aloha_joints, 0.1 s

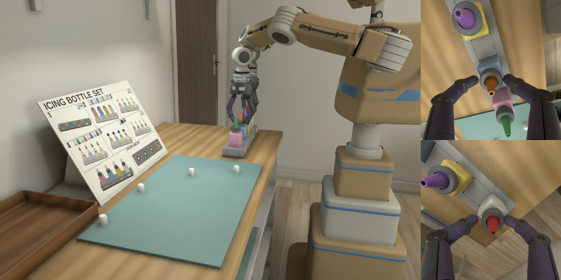R joints 117 -7 -132 71 -53 38 -138, 461 -92 110, 0 0 -100, 62 -78 0, 39, tips 0 -28 146, 0 28 147. L joints 109 -7 -119 60 -72 30 140, 465 82 110, 0 0 -100, -95 30 0, 39, tips 0 28 146, 0 -27 147. Torso joints 463. Base. Camera 248 1306 425, 25 -92 -30, -96 -26 0
[1.905, -0.123, -2.069, 1.041, -1.251, 0.525, 2.442, 0.31, 0.000, 0.028, 0.146, 0.000, -0.027, 0.147, 2.041, -0.118, -2.312, 1.238, -0.931, 0.656, -2.406, 0.31, 0.000, -0.028, 0.146, 0.000, 0.028, 0.147, 0.463, 0.000, 0.000, 0.000]

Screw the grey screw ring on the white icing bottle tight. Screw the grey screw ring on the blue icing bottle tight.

[1.906, -0.123, -2.068, 1.047, -1.249, 0.520, 2.438, 0.28, 0.000, 0.025, 0.146, 0.000, -0.025, 0.147, 2.039, -0.119, -2.311, 1.234, -0.934, 0.657, -2.400, 0.29, 0.000, -0.026, 0.146, 0.000, 0.025, 0.147, 0.463, 0.000, 0.000, 0.000]
